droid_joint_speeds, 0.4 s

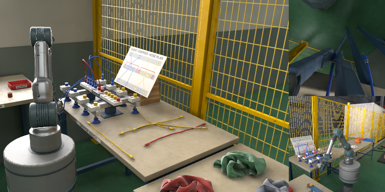R joints -77 28 132 -62 18 120, 194 416 778, 31 13 -94, -29 96 4, 12. Torso joints 83. Base. Camera -146 -1365 1599, 44 83 -34, 89 -46 4

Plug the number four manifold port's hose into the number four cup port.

[-0.24, -0.43, 0.05, 0.73, 0.36, -0.38, 1.00, 0.000, 0.000, 0.000, 0.000]
